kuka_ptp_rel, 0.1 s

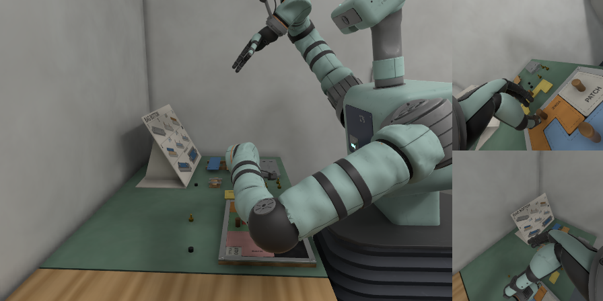R joints 152 75 -87 124 -114 115 -53, 405 -129 451, 52 50 -70, 39 -86 -33, 81, tips 13 -10 103, 18 89 104, 3 90 105. L joints 66 27 -62 105 88 -55 1, 379 -128 70, -2 -29 -96, 6 96 -29, 27, tips 12 -20 105, 20 -59 106, 5 -59 105. Torso joints 204. Base. Camera 396 784 433, 6 -97 -25, -100 -6 0

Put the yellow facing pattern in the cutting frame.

R: PTP_REL {A1 0.05, A2 0.01, A3 0.01, A4 -0.02, A5 0.01, A6 0.04, A7 -0.04}
L: PTP_REL {A1 -0.69, A2 -4.37, A3 0.36, A4 -1.81, A5 -7.55, A6 -1.35, A7 7.12}
L: GRIP(27.2)
